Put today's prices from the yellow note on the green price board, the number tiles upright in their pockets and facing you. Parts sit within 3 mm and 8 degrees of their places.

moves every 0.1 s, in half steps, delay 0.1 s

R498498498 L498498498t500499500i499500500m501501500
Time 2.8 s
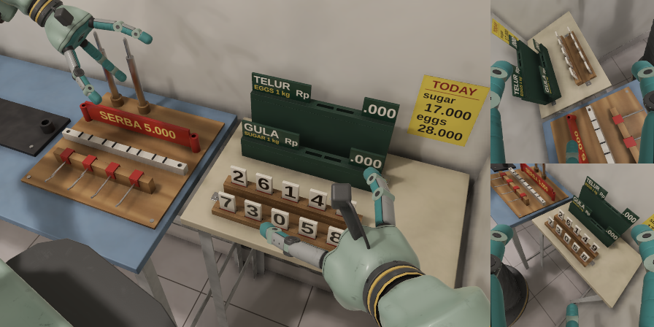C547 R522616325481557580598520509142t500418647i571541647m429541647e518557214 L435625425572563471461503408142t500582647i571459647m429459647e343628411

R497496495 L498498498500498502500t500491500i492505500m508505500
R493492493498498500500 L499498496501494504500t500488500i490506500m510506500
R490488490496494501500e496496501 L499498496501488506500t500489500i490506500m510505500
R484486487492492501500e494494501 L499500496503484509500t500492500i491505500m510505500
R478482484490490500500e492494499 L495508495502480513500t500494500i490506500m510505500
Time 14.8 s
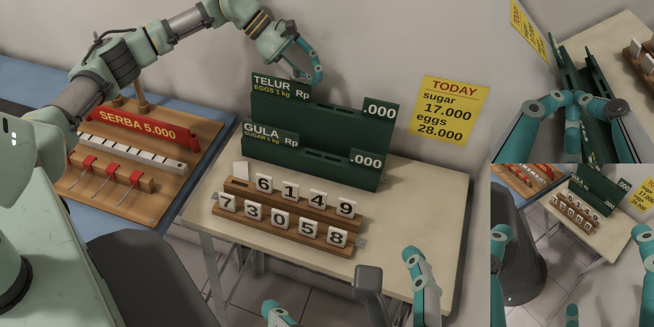C547 R522605292491567574598521493142t500418647i571541647m429541647e492558187 L529650447572559464464488408000t500508647i506497648m494497647e425629436

L431454476460490483500
L436454471460490483500m505504497
L440454470458490483500
L447452467460490483500
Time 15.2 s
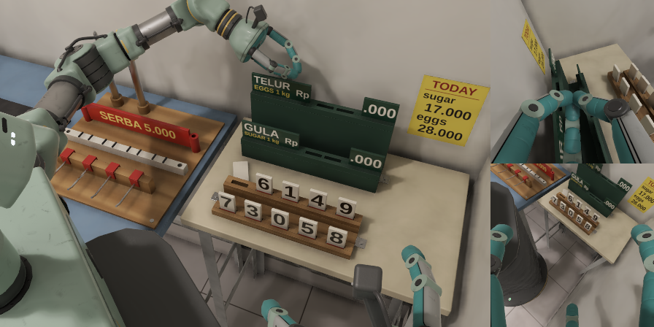C547 R522605292491567574598521493142t500418647i571541647m429541647e492558187 L517642444580543457468471410000t500508647i506497648m494497647e410633436

L453454468460490483500e431512490
L463454467462490485500t500496498e441502492
L469458470466490488500e449502491
L476460472469492491500i495504497
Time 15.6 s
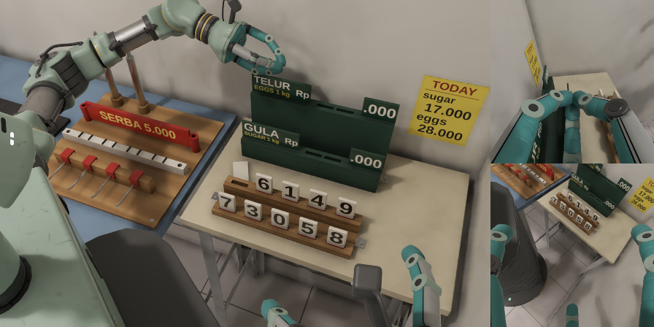C547 R522605292491567574598521493142t500418647i571541647m429541647e492558188 L509634438586524455470453417000t500508647i506497648m494497647e397635435

L480464476473492491500
L485468479477494492500
L487472484481494495500
L492480486
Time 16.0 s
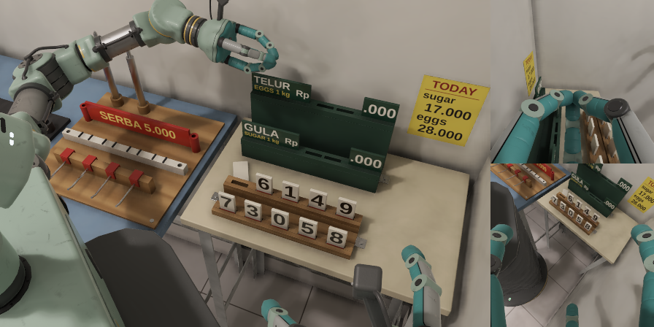C547 R522605292491567574598521493142t500418647i571541647m429541647e492558188 L506628435589512456471441424000t500508647i507497648m494497647e390635433

hold
L497494495498500500500
L498498498
hold
hold
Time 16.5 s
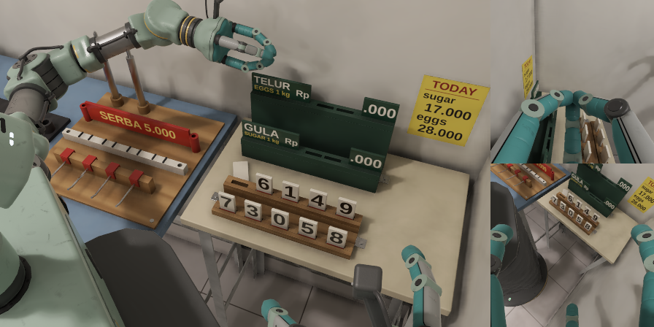C547 R522605292491567574598521493142t500418647i571541647m429541647e492558188 L505626433590509457471437428000t500508647i507497648m494497647e388635433

Lt500500499i499501498m501501498
Lt500517506i516491505m484492505
Lt500543507i542476506m460478506
Lt500564501i555468503m444468503
Lt500554495i550471496m450470496
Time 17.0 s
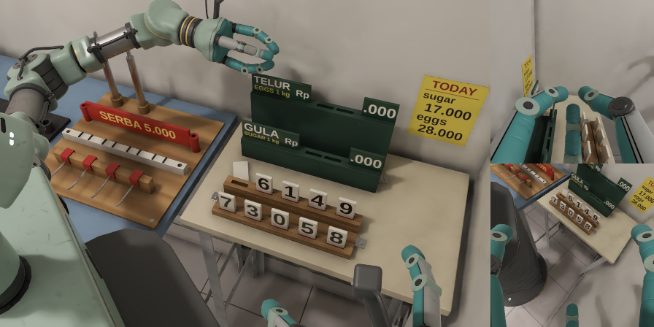C547 R522605292491567574598521493142t500418647i571541647m429541647e492558188 L505626433590509457471437428032t500526653i521489652m480490652e388635433

Lt500533493i531482493m467480493
Lt500514495i515491493m484490493
Li506496496
Lm498499498
